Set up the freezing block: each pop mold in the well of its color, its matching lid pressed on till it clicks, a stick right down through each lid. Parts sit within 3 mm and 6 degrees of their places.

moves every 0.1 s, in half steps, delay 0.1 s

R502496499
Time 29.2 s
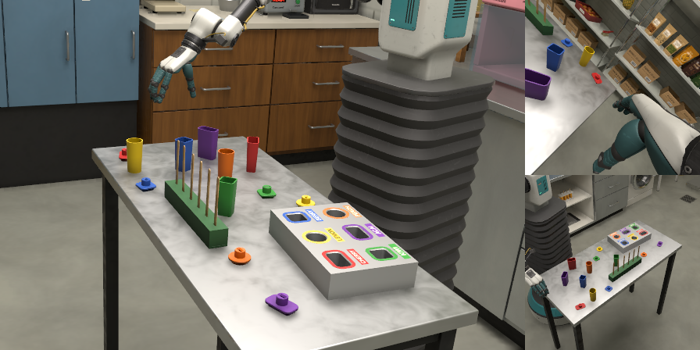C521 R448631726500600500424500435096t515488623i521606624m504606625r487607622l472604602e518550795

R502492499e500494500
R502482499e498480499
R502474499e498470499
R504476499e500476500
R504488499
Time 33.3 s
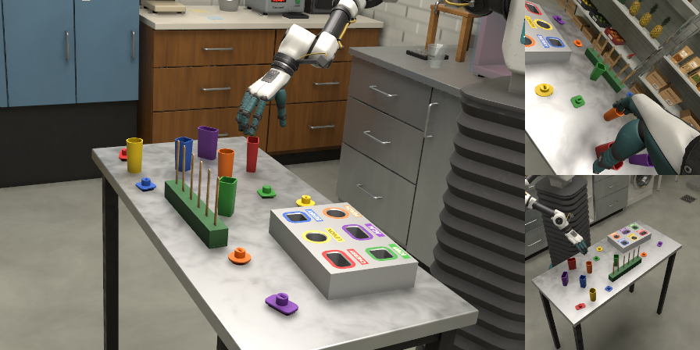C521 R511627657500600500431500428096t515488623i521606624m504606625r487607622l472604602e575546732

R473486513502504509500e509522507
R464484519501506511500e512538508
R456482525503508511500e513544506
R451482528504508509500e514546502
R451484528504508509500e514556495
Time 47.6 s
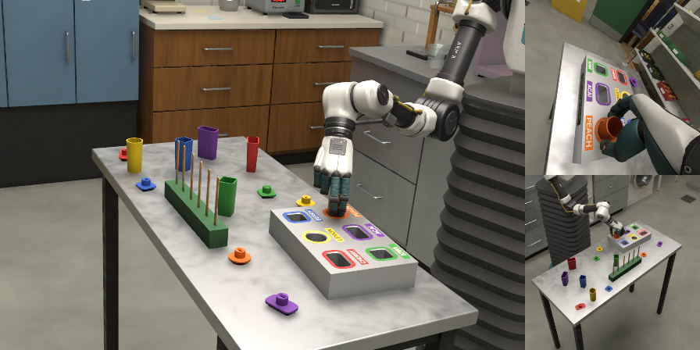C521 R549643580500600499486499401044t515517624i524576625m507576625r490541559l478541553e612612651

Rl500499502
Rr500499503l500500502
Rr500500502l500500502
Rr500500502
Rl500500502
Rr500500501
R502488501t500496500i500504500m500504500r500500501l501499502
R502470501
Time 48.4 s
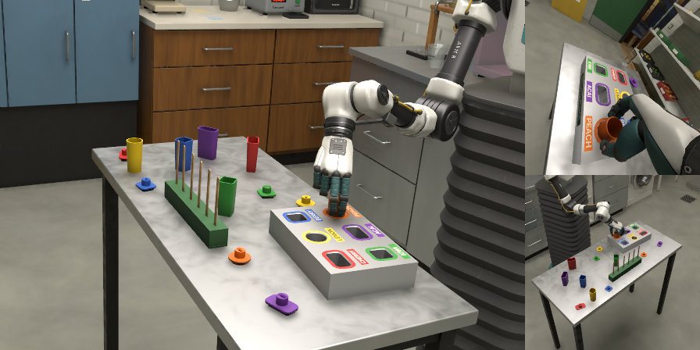C521 R549643580500600499486499401045t515517624i524577625m507577625r490540565l478540558e612612650

R498448506499506502500t500488500i500511500m500511500
R494436515499514502500t500488500i500512500m500512500
R481440532500522500500
R464456554500532500500
R453476572500536500500t500498500
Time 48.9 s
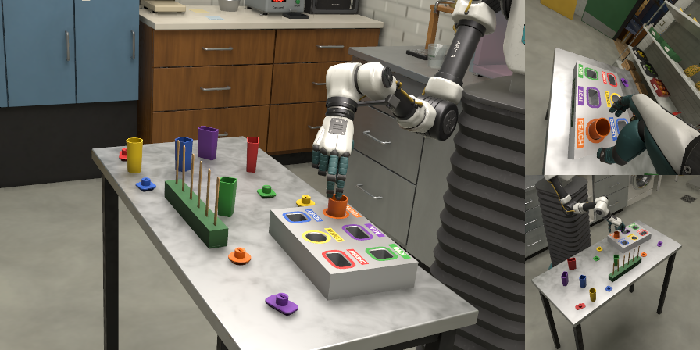C521 R546630585499600499475499403072t515503624i524591625m507591625r490540566l479539559e608612653

R449488577500538500500
R447492579500538500500
R448494577502540501500
R450494575502538501500
R450494575500538500500
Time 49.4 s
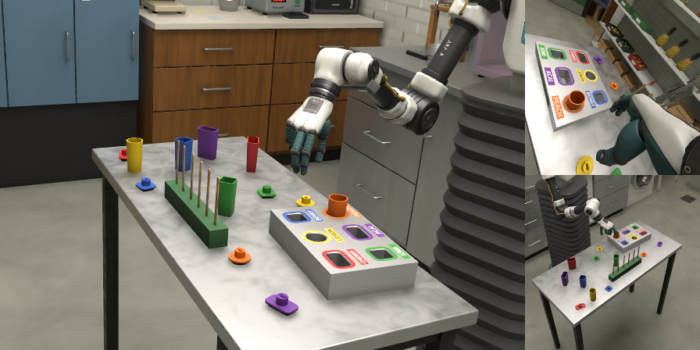C521 R532628605499600500443499418074t515502624i524591625m507591625r490540566l479539559e601613672

R447494579500538500500
R447494579500538500500
R447494579500538500500
R448494577500540500500
R448494577502540501500
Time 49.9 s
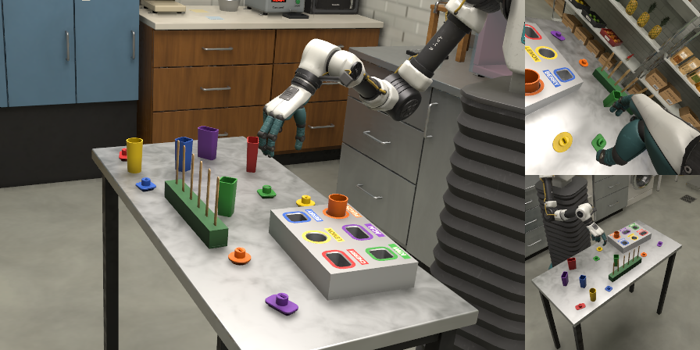C521 R518627625500600499419499441074t515502624i524591625m507591625r490540566l479539559e593608690

R448494577501538502500
R448494577499538502500
R448494577500538500500
R449494577500538500500
R448494577502538501500
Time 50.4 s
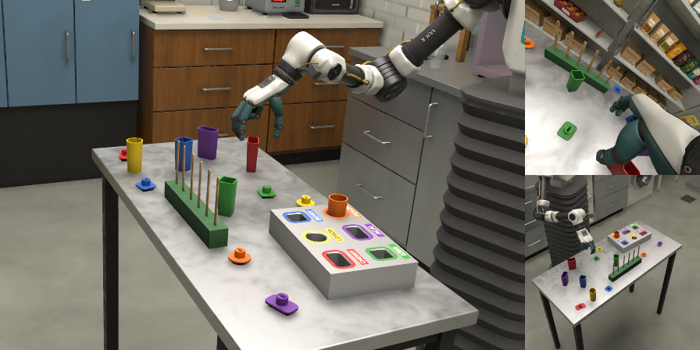C521 R504627645499600499404499472074t515502624i524591625m507591625r490540566l479539559e587599704

R448494577502538501500
R448494577500538500500
R448494577500538500500
R448494577500540500500
R448494575501540502500
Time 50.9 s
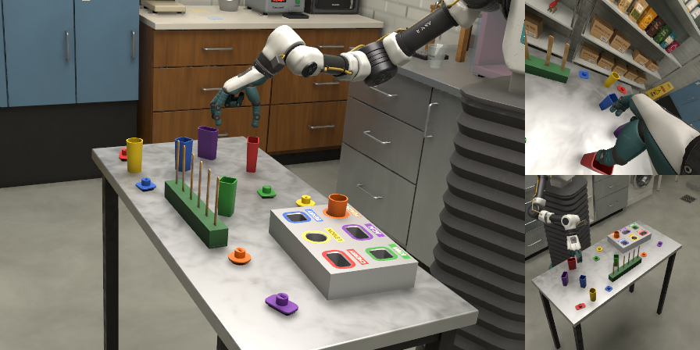C521 R490626665500600500400500506074t515502624i524591625m507591625r490540566l479539559e581592708

R448494577501538502500
R448502575502538501500
R451516572500538500500
R464528554500532500500
R481534530502522501500
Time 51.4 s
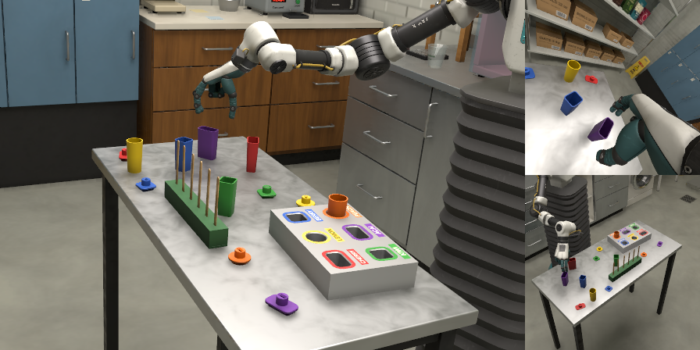C521 R476628685500600499408500539074t515502624i524591625m507591625r490540566l479539559e576589702

R495528511502514501500
R502514501
R502500501
R504498499
hold
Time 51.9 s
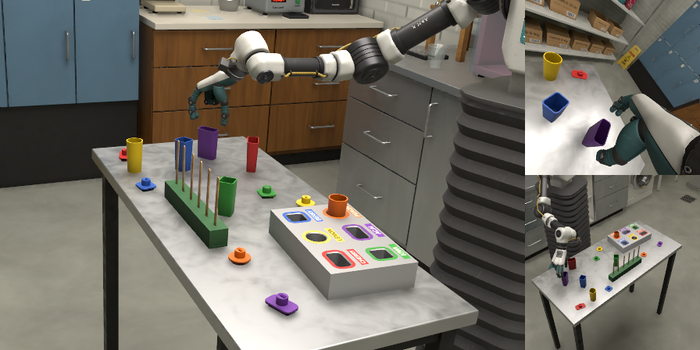C521 R474633688500600500412500547074t515502624i524591625m507591625r490540566l479539559e575590698

hold
hold
R502508499
R501522496t500502500i500499500m500499500
R501534496t500507500i500496500m500497500r500500499
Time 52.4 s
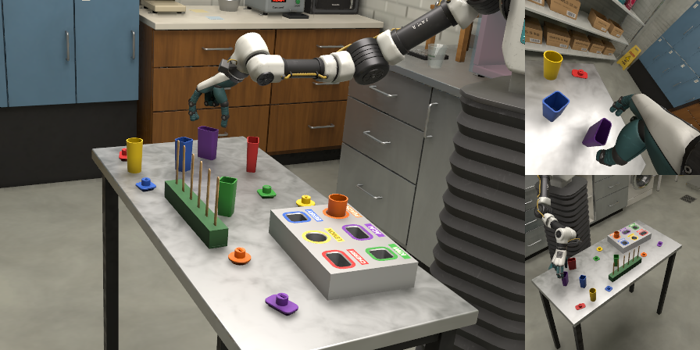C521 R474636687500600500412500547074t515502624i524591625m507591625r490540566l479539559e576591697

R501538498t500505500i500495500m500495500r499500500
R502534499t500506500m500497500r500500499
R502522501t500501500m500498500r500500501
R504510501
hold
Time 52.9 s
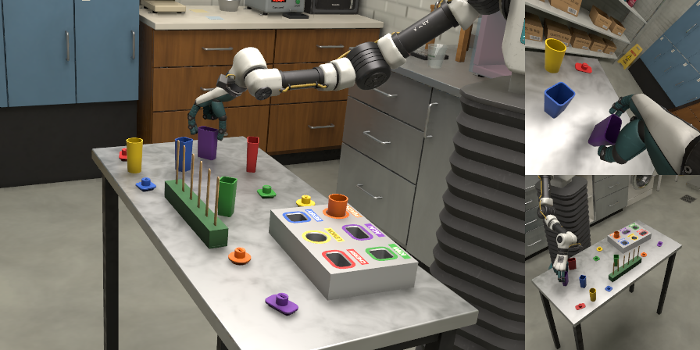C521 R474644687500600500412500547063t515508624i524587625m507587625r490540566l479539559e576592693

Rt500499500
Rt500505500i500494500m500495500
Rr500500499
Rt500505500i500494500m500495500
Rt500504500i500495500m500495500
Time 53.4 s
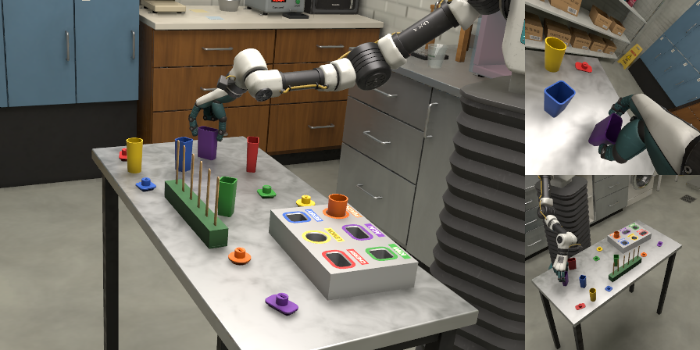C521 R474644687500600500412499547055t515512624i524581625m507582625r490540566l479539559e576593693

Rt500504500i500495500m500495500
Rt500499500i499500500m500495500
Rt500501500i499500500m499500500
Rt500508500i500497500m500498500l500500499
Rt501515498i500493499m500495498r500500497l500500497
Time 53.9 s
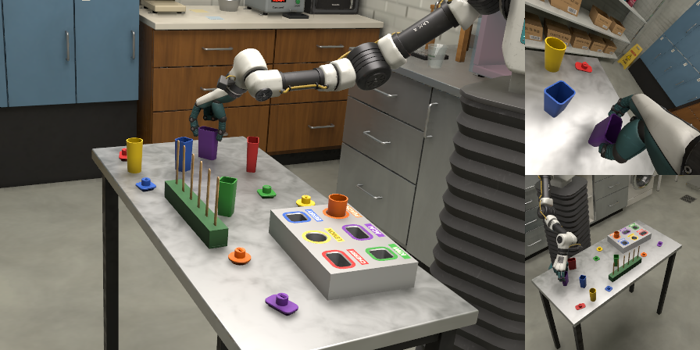C521 R474644687500600500412500547049t515514624i523578625m506578625r490540566l479539559e576593693

R502496499t501518497i500491499m500492498l501500497
Ri499491499r500500497
Rt501517497i499490499m500491498r500500497l501501498
Rl500500498
Rr500500497l500500498
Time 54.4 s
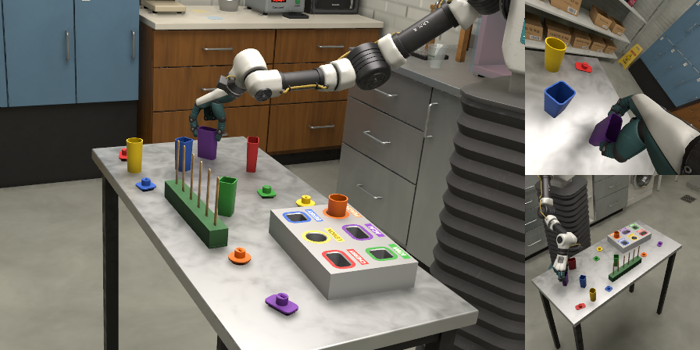C521 R474644687500600500412499547047t515516624i524577625m506578625r490540561l479540555e576593693

Rr500500497l500500498
hold
R504486499500496500500r500501498l500501498
R505470497500492500500
R508448492500482500500
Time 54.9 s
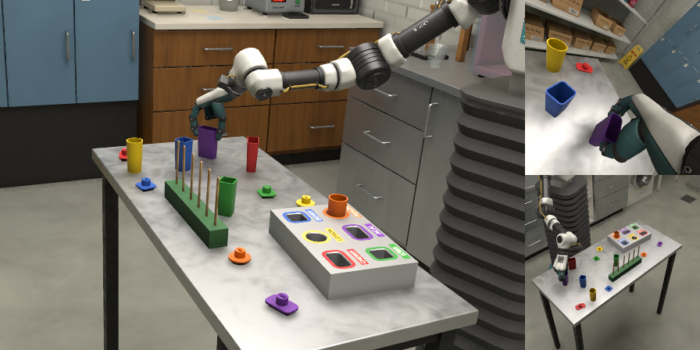C521 R474642687500600500411500545047t515516624i524577625m507578625r490540558l478541552e576592695

R516430480500472500500t501518497r500501499l500501499
R529424464500466500500
R539430449498462499500
R544442438498460499500r499501499
R548454430500460500500
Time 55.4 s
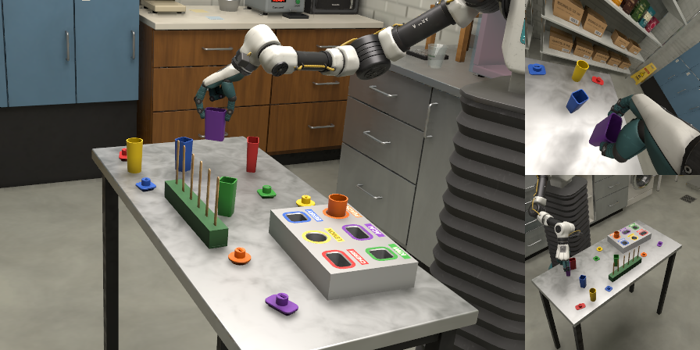C521 R481626677499600500401499517047t515516624i524577625m507578625r490541557l478542551e579588709

R550466425500462500500
R552474423500462500500
R551478423498462499500
R552484423498462499500
R553486421498460499500
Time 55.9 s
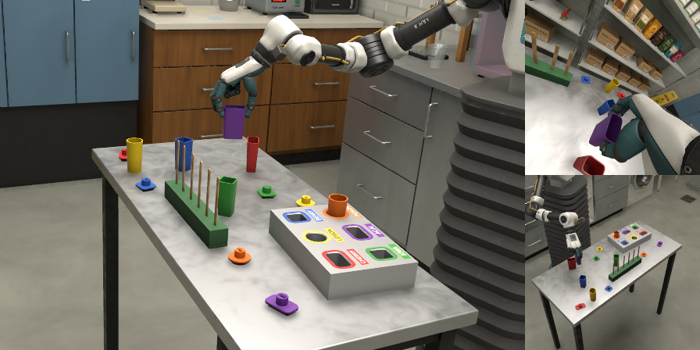C521 R494620658499600500402499483047t515516624i524577625m507578625r490542556l478542551e581590711

R553490421500462500500
R551490421500462500500
R551494421500462500500
R553494421501462498500
R553494421500462500500
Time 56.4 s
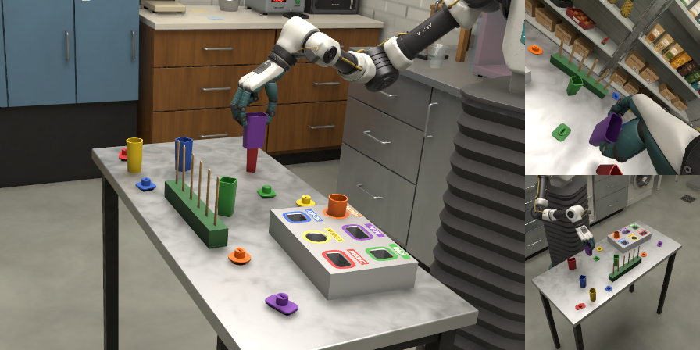C521 R507619638499600500413499450047t515516624i524577625m507578625r490542556l478542551e584598701

R552494423498462499500t502518497r500501499
R553494421498462499500
R553494421500462500500
R553494421500462500500
R552494423500462500500
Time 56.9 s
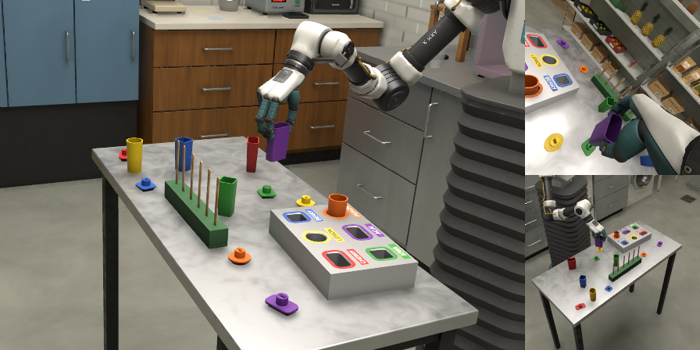C521 R519618619499600499432499426047t515516624i524577625m507578625r490543556l478542551e588604687

R551494423500462500500
R552494423500462500500
R553494421500462500500
R555494422500462500500
R553494421500462500500
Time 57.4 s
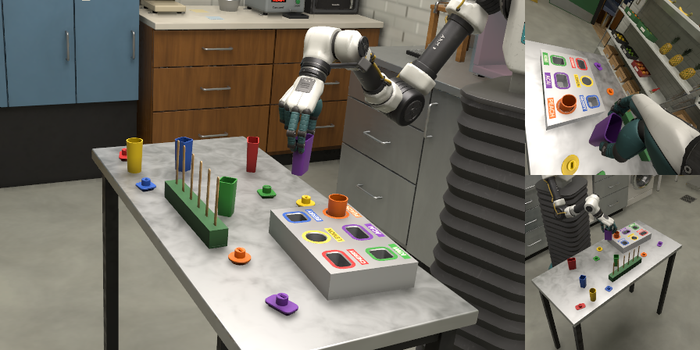C521 R531617599499600499461499408047t515516624i524577625m507578625r490543556l478542551e593608667

R553492421498462499500
R552492423501462498500
R554494424501460498500
R555496422500460500500
R554500424498462499500
